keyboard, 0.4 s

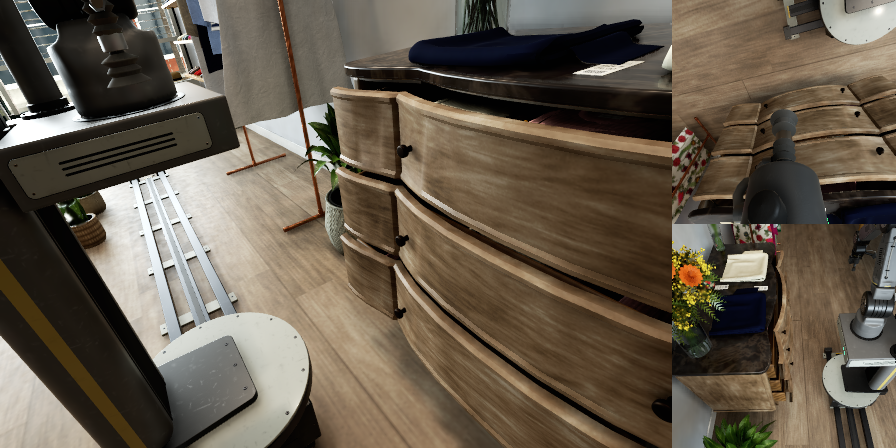R -129 21 231, 0 100 0, -51 0 86, 40. Base. Camera 768, -7 51 86, 99 14 0

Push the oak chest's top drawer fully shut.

> f31
